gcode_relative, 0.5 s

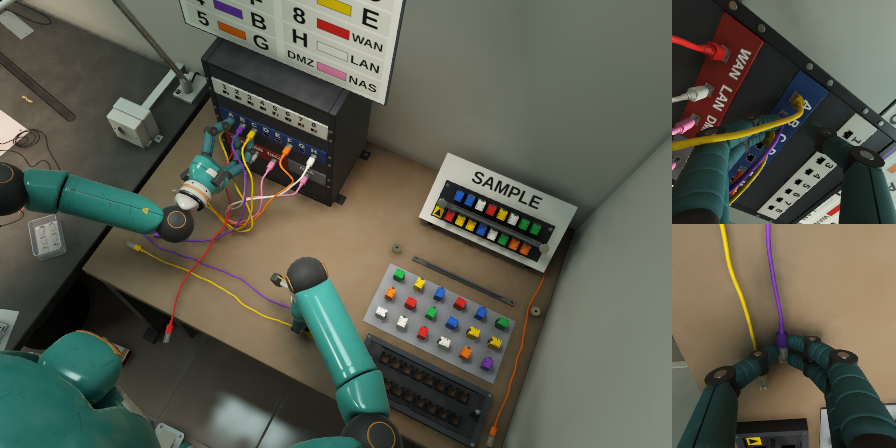R 450 -222 17, 0 0 -100, 100 -3 0, 7, tips 0 -13 145, 12 11 147, -12 10 147. L 678 67 200, 100 2 0, -1 53 85, 34, tips 0 31 145, 12 -10 136, -12 -29 147. Base. Camera 161 -395 1171, 40 17 -90, 46 -89 3

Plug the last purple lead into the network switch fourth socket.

T1 G91 G1 X3.4 Y9.2 Z50.3 A0.0 B-0.1 C5.2 S0.0
T2 G91 G1 X-29.5 Y5.3 Z-1.0 A16.6 B0.3 C-0.2 S61.7
T2 M100 (index) 0.0 -7.9 -3.0
M100 (base) 0.9 -0.1 -0.1
